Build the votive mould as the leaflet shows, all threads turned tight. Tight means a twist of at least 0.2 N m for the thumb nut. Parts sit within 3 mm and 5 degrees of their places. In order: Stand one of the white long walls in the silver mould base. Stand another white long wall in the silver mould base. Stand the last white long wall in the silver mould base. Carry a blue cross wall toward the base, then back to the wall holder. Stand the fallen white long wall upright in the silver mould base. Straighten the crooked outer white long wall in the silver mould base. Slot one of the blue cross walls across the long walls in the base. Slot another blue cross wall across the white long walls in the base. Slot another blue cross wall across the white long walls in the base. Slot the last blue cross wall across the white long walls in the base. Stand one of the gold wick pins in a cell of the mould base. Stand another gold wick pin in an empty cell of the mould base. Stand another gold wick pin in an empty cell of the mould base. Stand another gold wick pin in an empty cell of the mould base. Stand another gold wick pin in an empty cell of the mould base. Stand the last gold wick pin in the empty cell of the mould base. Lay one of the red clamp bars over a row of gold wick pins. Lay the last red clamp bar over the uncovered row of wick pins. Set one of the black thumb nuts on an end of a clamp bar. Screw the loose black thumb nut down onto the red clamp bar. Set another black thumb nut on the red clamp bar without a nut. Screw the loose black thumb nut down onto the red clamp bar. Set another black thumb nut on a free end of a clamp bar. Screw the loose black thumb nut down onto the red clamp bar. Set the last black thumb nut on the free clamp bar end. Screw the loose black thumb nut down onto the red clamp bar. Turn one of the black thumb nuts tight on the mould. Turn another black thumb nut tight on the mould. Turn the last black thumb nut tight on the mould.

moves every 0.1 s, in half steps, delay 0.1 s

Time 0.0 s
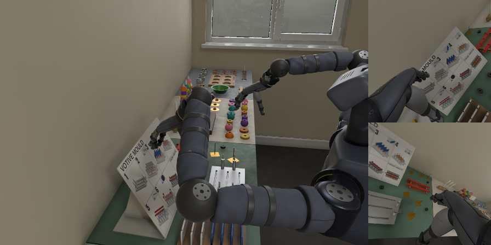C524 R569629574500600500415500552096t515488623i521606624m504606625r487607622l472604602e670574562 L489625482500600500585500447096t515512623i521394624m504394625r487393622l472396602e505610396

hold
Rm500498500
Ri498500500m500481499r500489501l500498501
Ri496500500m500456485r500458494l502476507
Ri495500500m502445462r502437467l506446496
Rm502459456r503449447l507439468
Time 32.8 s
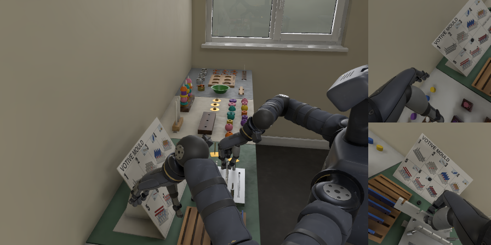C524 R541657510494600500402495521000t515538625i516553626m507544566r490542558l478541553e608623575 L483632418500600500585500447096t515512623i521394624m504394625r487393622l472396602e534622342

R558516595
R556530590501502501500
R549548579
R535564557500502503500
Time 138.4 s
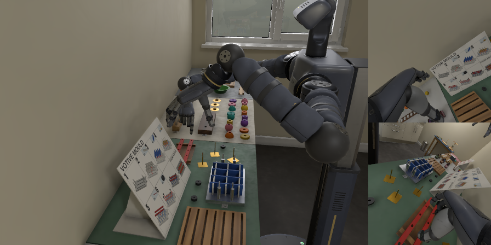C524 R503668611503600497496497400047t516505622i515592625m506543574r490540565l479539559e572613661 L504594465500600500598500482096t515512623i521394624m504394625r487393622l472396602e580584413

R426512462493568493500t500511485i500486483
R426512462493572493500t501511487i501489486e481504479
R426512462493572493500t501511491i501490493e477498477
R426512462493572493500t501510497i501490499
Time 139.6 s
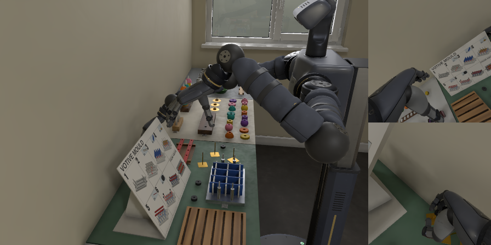C524 R458679587501597474400500496008t517529606i518560607m506543572r490540565l479539558e553614634 L504594465500600500598500482096t515512623i521394624m504394625r487393622l472396602e580584413

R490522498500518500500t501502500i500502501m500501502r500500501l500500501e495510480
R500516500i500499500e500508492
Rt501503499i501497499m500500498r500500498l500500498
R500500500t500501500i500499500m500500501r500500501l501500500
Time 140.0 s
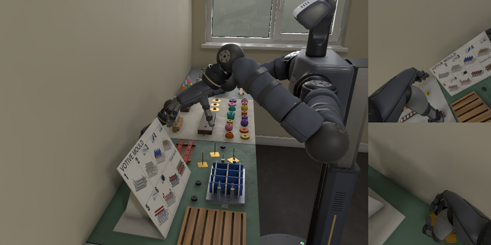C524 R457682587499597474400500504006t518531606i518560607m506544573r490540565l479539559e552615631 L504594466500600500598500482096t515512623i521394624m504394625r487393622l472396602e580584413

Rt500501500i500502500r500500501l500500501
R500500503500502500500
R502500511500506500500
R504500523500512500500
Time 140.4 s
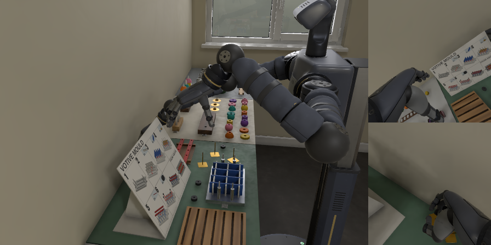C524 R457682588498597474400500506006t518532606i518562608m506544575r490540566l478539560e553615632 L504594465500600500598500482096t515512623i521394624m504394625r487393622l472396602e580584413

R506500540499524501500
R507500553497534503500
R500500545496544501500
R491500529496550501500
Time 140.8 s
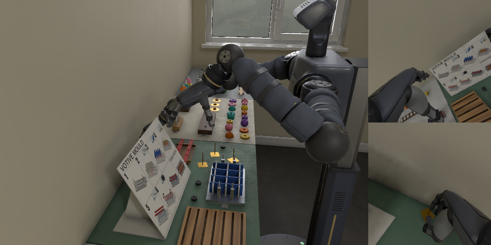C524 R457682597491596474404499529006t518532606i518562608m506544575r490540566l478539560e555615638 L504594466500600500598500482096t515512623i521394624m504394625r487393622l472396602e580584413

R485500513497552503500
R484500506497554503500e486504467
R483500499496554504500
R480498499496552504500
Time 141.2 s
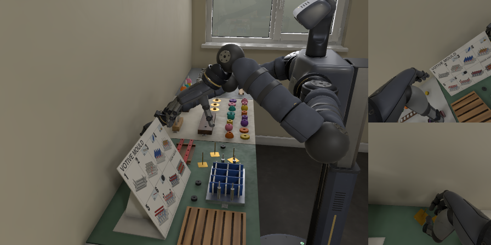C524 R454682599479595476422499563006t518532606i518562608m506544575r490540566l478539560e553617631 L504594465500600500598500482096t515512623i521394624m504394625r487393622l472396602e580584413

R482500498496548501500
R483500496496544501500
R489500497499532501500
R493500498500518500500
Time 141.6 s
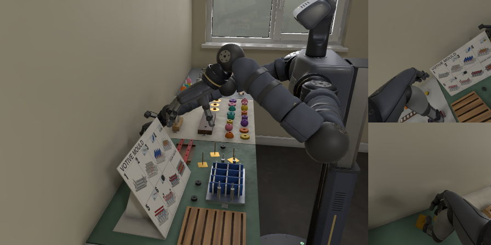C524 R450682599472594481445500584006t518532606i518562608m506544575r490540566l478539560e549618619 L504594465500600500598500482096t515512623i521394624m504394625r487393622l472396602e580584413

R496500501500508500500
hold
R501500501
hold
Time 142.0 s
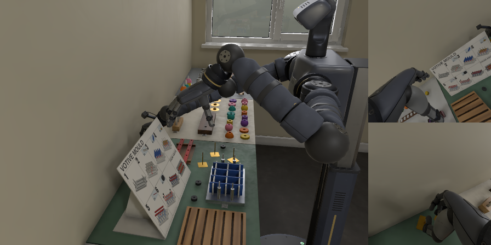C524 R449682599471594482448500586006t518532606i518562608m506544575r490540566l478539560e549617616 L504594466500600500598500482096t515512623i521394624m504394625r487393622l472396602e580584413

hold
R500510500500502500500
R500522503t500504500i500496500
R501528501t500505500
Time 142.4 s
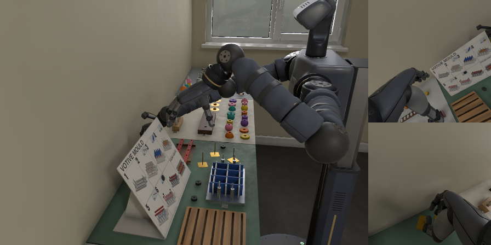C524 R449684599471594483449500586005t518533606i518561608m506544575r490540566l478539560e549618615 L504594465500600500598500482096t515512623i521394624m504394625r487393622l472396602e580584413

R501526501i500495500
R500518500i501495500
Ri501495500
Rt500501500i501495500
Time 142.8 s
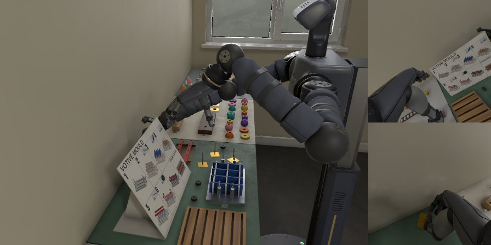C524 R449688599471594483449500586000t518537606i519555608m506544575r490540566l478539560e549620612 L504594465500600500598500482096t515512623i521394624m504394625r487393622l472396602e580584413

Rt500502500i500496500
Rt500499499i500499499
Rt500502498i500498498m500500497r500500498l501500498
R501498501r500500497
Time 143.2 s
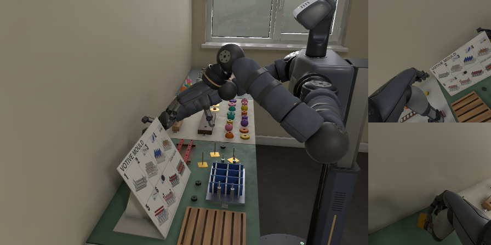C524 R449688599471594483449500586000t518537606i519553608m506544574r490540566l479539559e549620612 L504594465500600500598500482096t515512623i521394624m504394625r487393622l472396602e580584413

R501488501t500504499i500497499m500500497l501500497
R507476502499498501500m500500497r500500497
R527466500499492501500i501497499m500500497r500500497l500500497e509488573
R552464502497488500500t501503499i501496498m500500497
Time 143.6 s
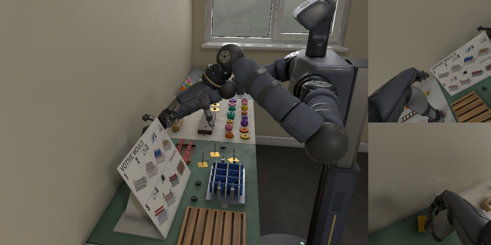C524 R452684599470594482447500585000t517538606i519553608m507544570r490540562l479539556e550619620 L504594465500600500598500482096t515512623i521394624m504394625r487393622l472396602e580584413

R577466490497486500500m500500497r500500497l500500498
R592468477496484498500m500500497l500501498
R598472463496482498500m500500497r499501498e535498576
R597476456494480500500e530494561
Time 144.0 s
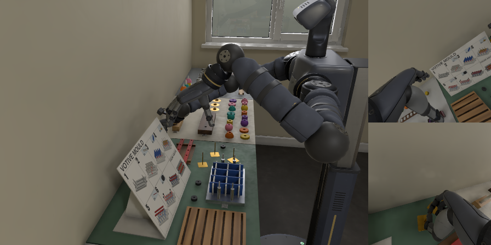C524 R470677595473593476438502579000t518538606i519552608m507544566r490540559l479540553e557618640 L504594466500600500598500482096t515512623i521394624m504394625r487393622l472396602e580584413

R595478447494480500500r500501499l500501499e527500545
R594480446496482498500e521502532
R590482441496482498500e514500522
R589482437496480498500m500501499r500501499
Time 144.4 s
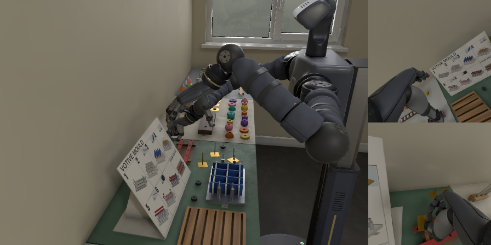C524 R489672583476592470428504570000t518538606i519552608m507544565r490541558l478541553e562618647 L504594465500600500598500482096t515512623i521394624m504394625r487393622l472396602e580584413

R587482433496480498500
R585484433496482498500
R580486431494482500500e497510487
R579486427494482500500e490508480
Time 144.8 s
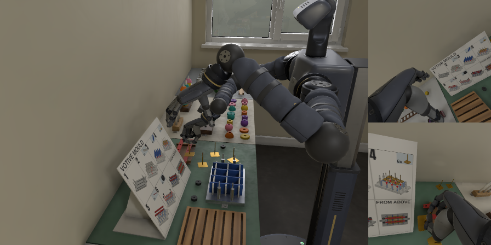C524 R507669568481591464419506559000t518538606i519552608m507545564r490542557l478541552e563620647 L504594465500600500598500482096t515512623i521394624m504394625r487393622l472396602e580584413

R577484424497482500500e486512469
R573486422497480500500e484514461
R569488418496480498500e483516454
R566488415494482500500e481516445
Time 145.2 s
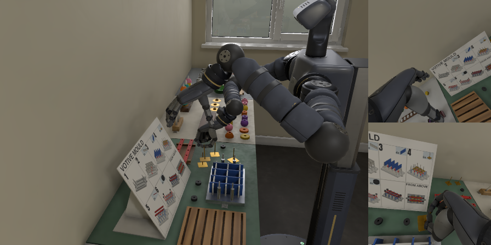C524 R523666551486590459412507547000t518538606i519552608m507545564r490542557l478541552e560623639 L504594465500600500598500482096t515512623i521394624m504394625r487393622l472396602e580584413

R559490410494482500500e478516434
R549494408496482498500e479516428
R530502414496484498500e484514431
R513508427497486500500e489510443
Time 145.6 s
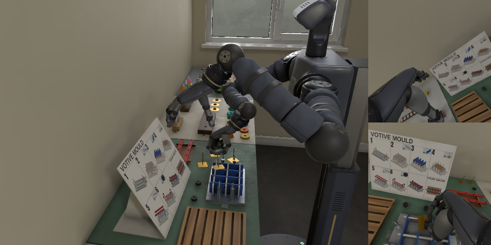C524 R533664532492589455407509535000t518538606i519552608m507545564r490542557l478541552e555626624 L504594465500600500598500482096t515512623i521394624m504394625r487393622l472396602e580584413

R500516455497490500500e496508466
R497518481e502508490
R497514497e503504500
hold
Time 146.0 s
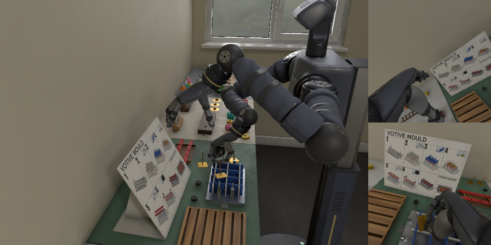C524 R533668525494589454405510531000t518538606i519552608m507545564r490542557l478541552e555628620 L504594465500600500598500482096t515512623i521394624m504394625r487393622l472396602e580584413

hold
hold
R500500500500504500500
R500500503501508499500
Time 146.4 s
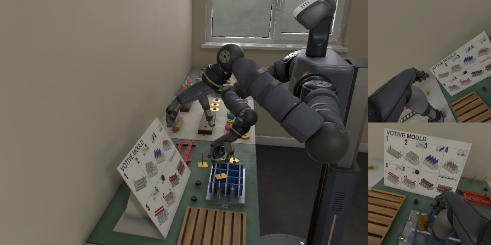C524 R533668525493588454406509532000t518538606i519552608m507545564r490542557l478541552e555628620 L504594465500600500598500482096t515512623i521394624m504394625r487393622l472396602e580584413

R501502501502514496500
R501502501499522493500
R500504500500528492500
R501504501502530490500
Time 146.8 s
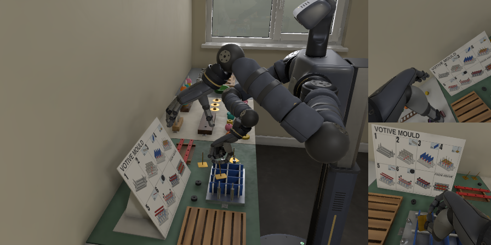C524 R533669526491589455412514545000t518538606i519552608m507545564r490542557l478541552e556631615 L504594465500600500598500482096t515512623i521394624m504394625r487393622l472396602e580584413

R501504501502530490500
R500504503500526492500e503510473
R499504501500520494500
R499502501500514497500
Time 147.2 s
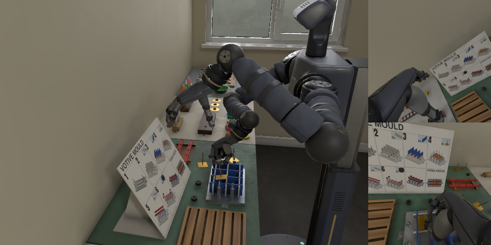C524 R532670526488590458423518561000t518538606i519552608m507545564r490542557l478541552e556633610 L504594465500600500598500482096t515512623i521394624m504394625r487393622l472396602e580584413

R500504500
R499506501
R497506505
R495506510
